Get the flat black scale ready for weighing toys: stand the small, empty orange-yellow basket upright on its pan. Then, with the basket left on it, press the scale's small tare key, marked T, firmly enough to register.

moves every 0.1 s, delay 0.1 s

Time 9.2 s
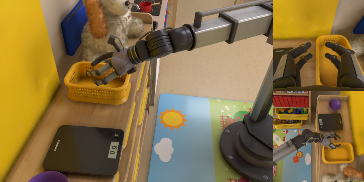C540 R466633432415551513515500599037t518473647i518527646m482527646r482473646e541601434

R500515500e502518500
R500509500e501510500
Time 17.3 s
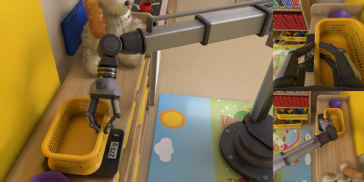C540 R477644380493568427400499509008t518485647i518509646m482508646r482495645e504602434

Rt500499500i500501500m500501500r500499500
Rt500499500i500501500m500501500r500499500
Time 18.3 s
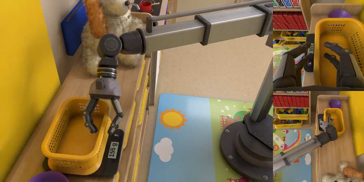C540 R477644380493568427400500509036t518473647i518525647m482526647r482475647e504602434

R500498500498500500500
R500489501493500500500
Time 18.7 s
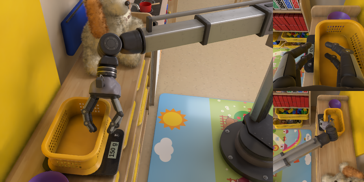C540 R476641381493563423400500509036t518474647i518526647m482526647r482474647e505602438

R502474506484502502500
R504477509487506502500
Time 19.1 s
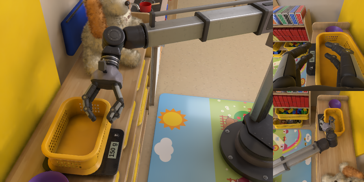C540 R477631383486547413401500516036t518474647i518526647m482526647r482474647e512602445

R514496507498524501500
R516500506500528500500
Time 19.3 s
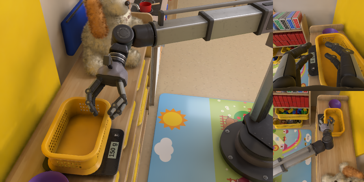C540 R479629385473544415405500530036t518474647i518526647m482526647r482474647e523602445

R517502505501530499500
R515504503502529499500
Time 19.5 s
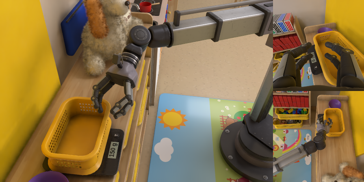C540 R482629387456545422413500550036t518474647i518526647m482526647r482474647e536602442

R513506501503528498500
R510508499503526497500
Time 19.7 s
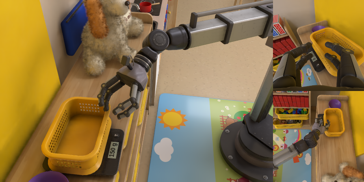C540 R485630388441546434426500567036t518474647i518526647m482526647r482474647e546602437

R510509498503524496500
R508511497503524495500
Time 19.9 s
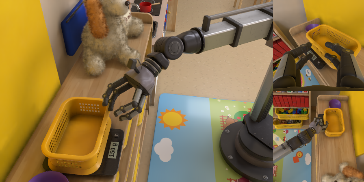C540 R487632388431549447439500580036t518474647i518526647m482526647r482474647e553602430

R506513498503524494500
R505514498503526493500
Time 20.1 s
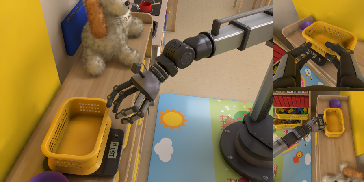C540 R489635387425553461454501589036t518474647i518526647m482526647r482474647e557602422

R504513498503524493500
R503511498502519494500
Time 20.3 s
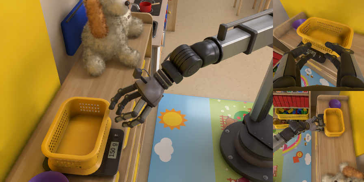C540 R490638387422558476471500596036t518474647i518526647m482526647r482474647e558602414

R501508500501512495500
R500505501
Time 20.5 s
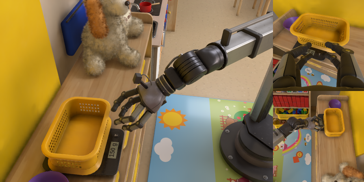C540 R490640387422562486483500598036t518474647i518526647m482526647r482474647e558602410

hold
hold
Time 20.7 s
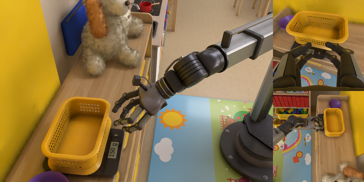C540 R490640387423563488485500599036t518474647i518526647m482526647r482474647e558602409

hold
R500500500t500503500i500499501m500499501r500500501
Rt500515502i500495503m500495503r500504503
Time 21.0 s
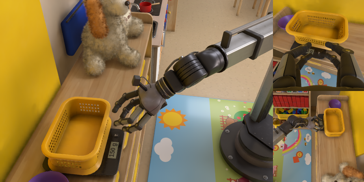C540 R490640387423563488485500599035t518475647i518526647m482526647r482474647e558602409

Rt500536499i500491507m500491507r500509507
Rt500553490i500486507m500486507r500514507
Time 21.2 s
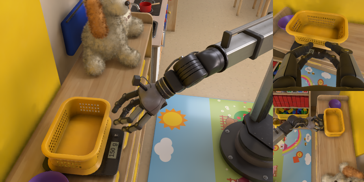C540 R490640387423563488485500599018t518490649i518523650m482523650r482476650e558602409

Rt500549483i500487505m500487505r500513505
Rt500530485i500490502
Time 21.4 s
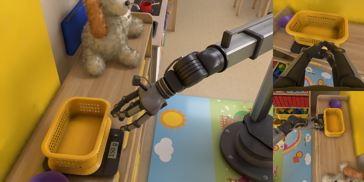C540 R490640387423563488485500599000t518517646i518526657m482516655r482484655e558602409

Rt500524484
Rt500514490i500485499m500495499r500505499
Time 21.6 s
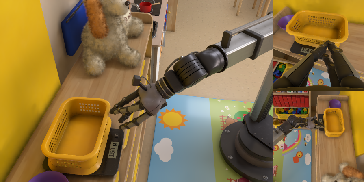C540 R490640387423563488485500599000t518521645i518530658m482511656r482488656e558602409

Rt496505495i500476492m500494493r500506493
Rt489494499i500475477m500494478r500506478
